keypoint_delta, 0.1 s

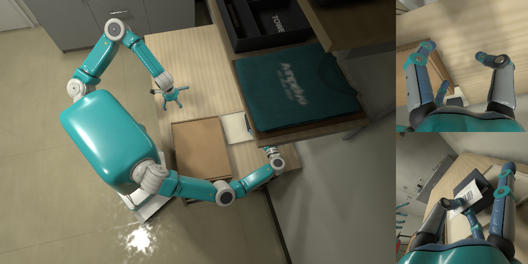R 350 1111 492, -11 20 97, 2 98 -20, 0, tips 0 -3 121, 85 0 118, 0 5 123, -76 0 121. L -125 1076 644, 12 99 10, -67 1 74, 75, tips 0 40 123, 65 0 123, 0 -48 123, -98 0 106. Base. Camera 1226, 0 92 39, 100 0 0

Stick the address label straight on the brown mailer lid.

R500481498t500509494i501500499m500482487r500500500 L500500500t500500500i500500500m500499500r500500500 B500500500
